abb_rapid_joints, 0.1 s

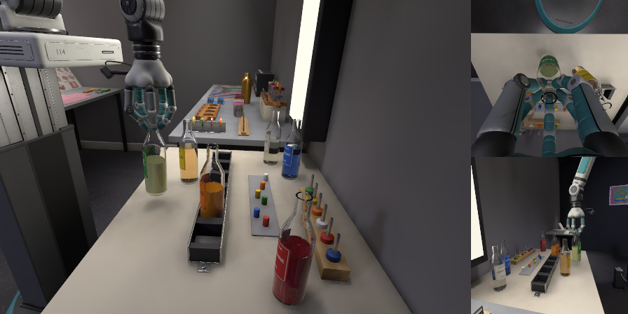R joints 14 24 131 0 24 -60, 434 -91 228, 0 0 -100, 69 72 0, 20, tips 0 -20 147, 19 -6 147, 10 14 147, -10 13 146, -17 -6 146. Torso joints 861. Base. Camera 747 -640 401, -17 90 -39, 98 20 4
MoveAbsJ [13.8,24.4,131.4,0.1,23.9,-60.4], vmax, fine, tool0;
g_MoveTo 19.6;
Set_thumb [0.0,-20.5,146.5];
Set_index [19.1,-5.8,146.5];
Set_middle [9.9,13.7,147.0];
Set_ring [-9.7,12.7,146.2];
Set_little [-17.1,-5.8,146.2];
Set_torso [861.1];
Set_base [0.0,0.0,0.0];

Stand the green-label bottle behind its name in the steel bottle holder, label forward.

MoveAbsJ [8.9,23.9,126.5,0.1,29.5,-55.9], vmax, fine, tool0;
g_MoveTo 4.3;
Set_thumb [0.0,-9.0,140.3];
Set_index [1.7,-0.8,136.6];
Set_middle [0.0,-1.7,137.0];
Set_ring [0.2,0.8,137.1];
Set_little [-1.6,-0.8,137.2];
